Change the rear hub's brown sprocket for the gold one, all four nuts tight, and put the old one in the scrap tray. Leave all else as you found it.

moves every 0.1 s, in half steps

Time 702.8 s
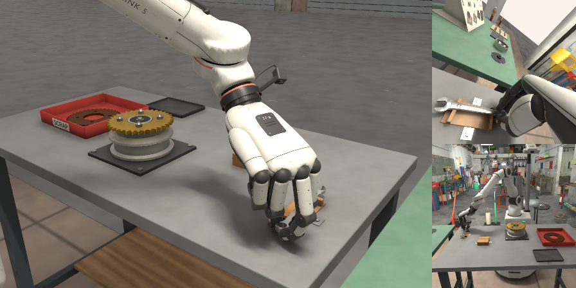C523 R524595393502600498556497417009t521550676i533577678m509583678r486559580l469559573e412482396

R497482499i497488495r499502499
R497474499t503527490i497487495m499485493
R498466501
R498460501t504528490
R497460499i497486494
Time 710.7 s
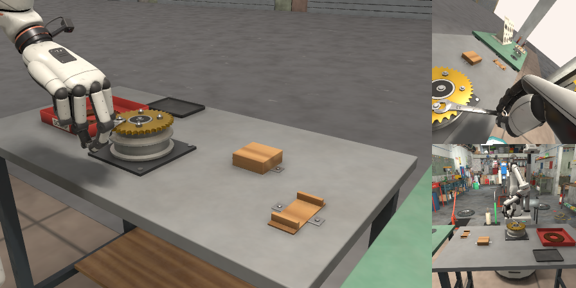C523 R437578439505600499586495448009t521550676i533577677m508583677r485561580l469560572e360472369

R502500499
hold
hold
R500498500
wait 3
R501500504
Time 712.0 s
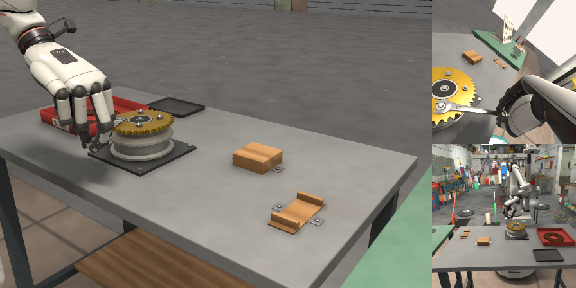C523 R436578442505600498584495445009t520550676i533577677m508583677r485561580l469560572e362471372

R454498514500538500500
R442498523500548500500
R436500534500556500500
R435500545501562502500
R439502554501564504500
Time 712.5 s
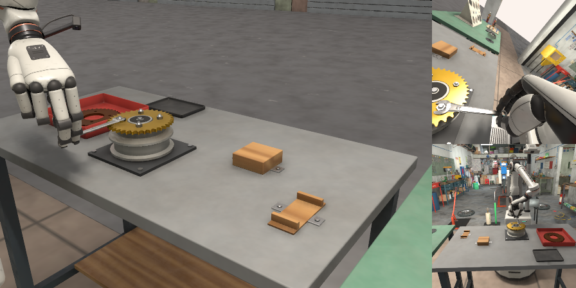C523 R420578448505600496550494413009t520550676i533577677m508583677r485561580l469560572e369470388

R445500560501564504500
R456500565501564504500
R462500571501564504500
R470500577501564504500
R480500580503564503500
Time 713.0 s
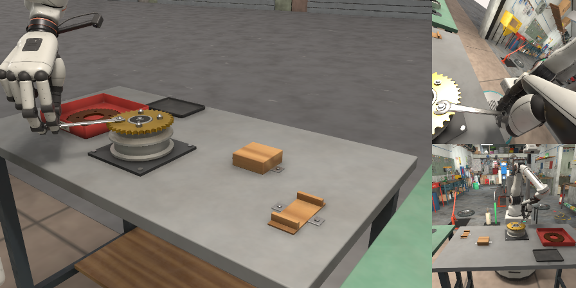C523 R407578466501600494491494401009t520550676i533577677m508583678r485561580l469560572e377475413

R491500580503562501500
R498498577503562501500
R507498567505554502500
R512498555507544502500
R513498546504538501500t505526491m499482492
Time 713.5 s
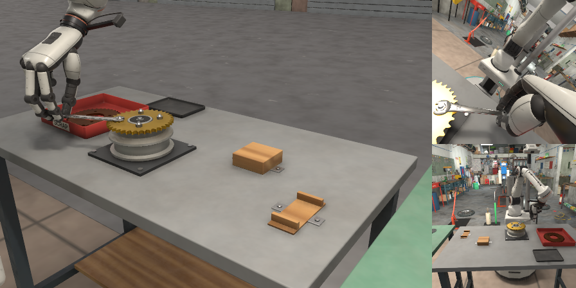C523 R406578485498600494441494419009t520551676i533578678m508584678r485561580l469560572e386483428

R514498538504530501500
R513498531504524501500
R513498523504518499500
R509498512504510499500
hold
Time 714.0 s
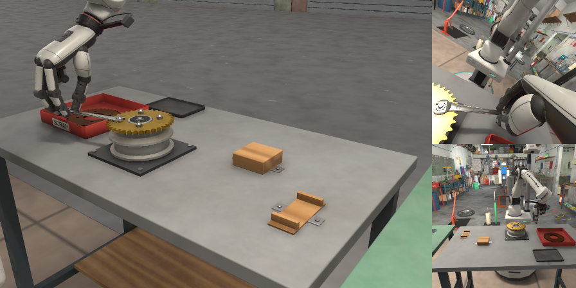C523 R408579492497600495426494433008t521552676i533579678m508584678r485561580l469560572e390486432

R503496501
hold
hold
R501498497502498499500
R500498494502494499500
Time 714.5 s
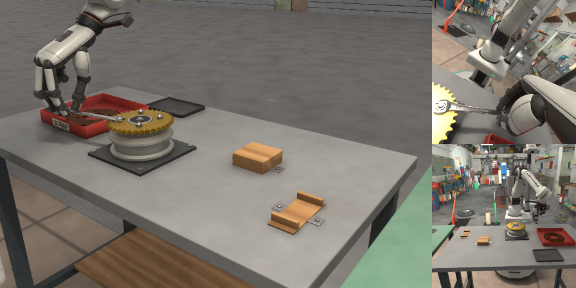C523 R408579492497600496427495431008t521551676i533578678m508584678r485561580l469560572e390486431

R497496492502492499500
R497496491500494500500
R495498493500496500500
R494498496
R492498496
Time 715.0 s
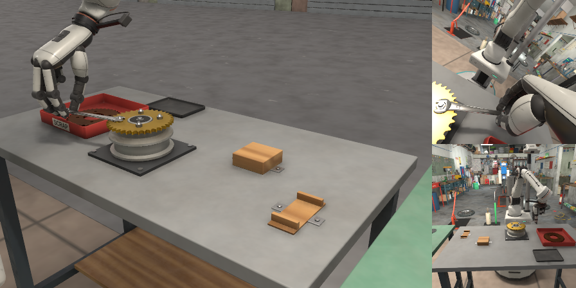C523 R407578491497600496430495428008t521550677i533578678m508582678r485561580l469560572e389485430

R489498498
R485498499
R485496499
R483494500
R485494499
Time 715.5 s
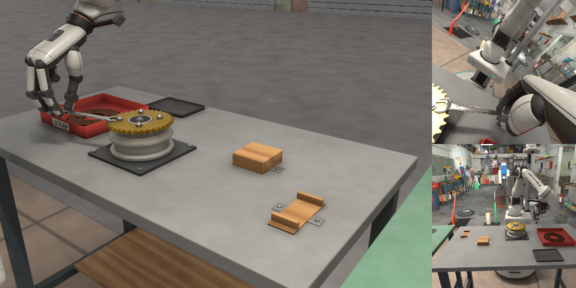C523 R404578491497600496430495428008t521550677i533578678m508582678r485561580l469560572e387484430

R490496497
Rt502526490i497485494m500484492
hold
hold
hold
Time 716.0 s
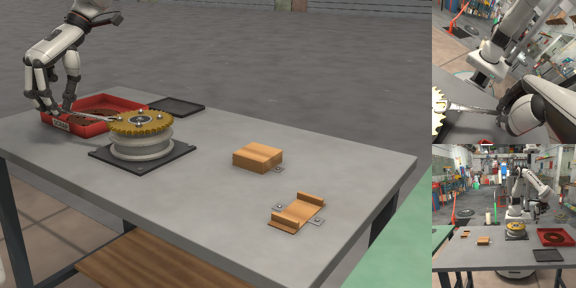C523 R403578491497600496430495429008t521550677i534577677m508582677r485561580l469560572e387484430

hold
R501498496
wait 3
R491488482500488500500
R485482465500476500500
R486484450500466500500
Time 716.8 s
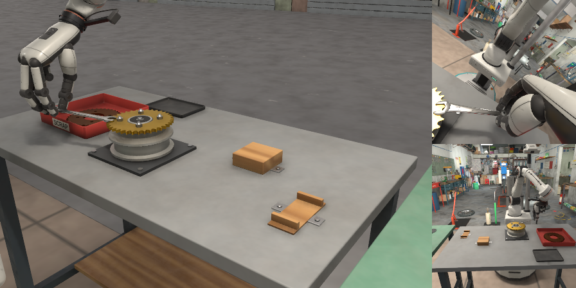C523 R401577489497600496435495424008t521550677i534577677m508582677r485561580l469560572e385482427

R489494436500458500500
R495498423500448500500
R503498414497442499500
R513496412497440499500
R521498412497440499500
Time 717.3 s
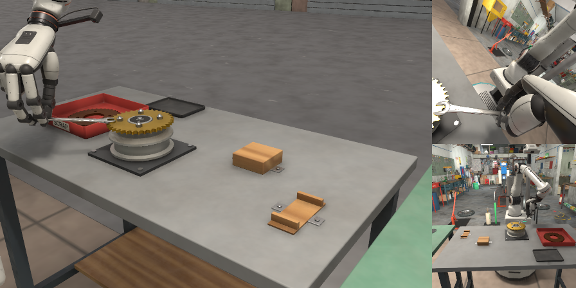C523 R400576470499600497475497403008t521549677i534577677m508582677r485561580l469560572e376474411

R531498416495440498500
R540498422495440498500
R548496427497442497500
R558496430497442497500
R565498440497442497500
